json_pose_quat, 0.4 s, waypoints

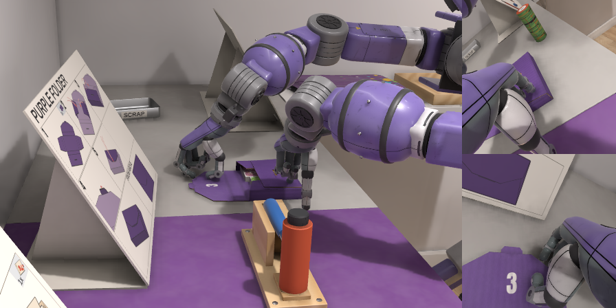R 697 -45 -2, -10 6 -99, 87 -48 -12, 12, tips 17 28 107, 18 66 108, 6 44 75, -10 40 66. L 536 111 36, 0 1 -100, 0 100 1, 73, tips 15 13 123, 15 -107 123, 6 -43 74, -10 -40 66. Base. Camera 827 1100 481, -15 -93 -35, -99 15 3
{"right": {"position": [0.697, -0.045, -0.002], "rotation": [0.052, -0.861, -0.506, 0.026], "gripper": 0.012, "thumb": [0.017, 0.028, 0.107], "index": [0.018, 0.066, 0.108], "middle": [0.006, 0.044, 0.075], "ring": [-0.010, 0.040, 0.066]}, "left": {"position": [0.536, 0.111, 0.036], "rotation": [0.000, -0.002, -1.000, -0.004], "gripper": 0.073, "thumb": [0.015, 0.013, 0.123], "index": [0.015, -0.107, 0.123], "middle": [0.006, -0.043, 0.074], "ring": [-0.010, -0.040, 0.066]}, "base": [0.000, 0.000, 0.000]}

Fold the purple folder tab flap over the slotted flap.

{"right": {"position": [0.689, -0.040, -0.001], "rotation": [0.095, -0.857, -0.503, 0.053], "thumb": [0.017, 0.028, 0.106], "index": [0.017, 0.066, 0.108], "ring": [-0.010, 0.040, 0.065]}, "left": {"position": [0.536, 0.112, 0.034], "rotation": [0.004, -0.003, -1.000, -0.009], "gripper": 0.072, "thumb": [0.016, 0.012, 0.123], "index": [0.015, -0.112, 0.120], "middle": [0.006, -0.043, 0.075], "ring": [-0.010, -0.040, 0.067]}}
